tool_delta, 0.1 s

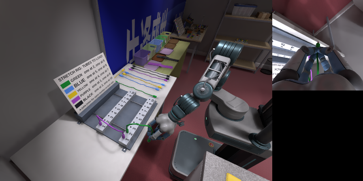R 93 618 342, -53 84 -12, -42 -39 -82, 2, tips 0 -10 159, 10 0 160, 0 11 159, -15 0 159. Base. Camera 1515, 1 66 75, 100 -1 0

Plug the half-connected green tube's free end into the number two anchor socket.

R436497483499504496498t500509496i488500494m500487493r512500494 B500500500
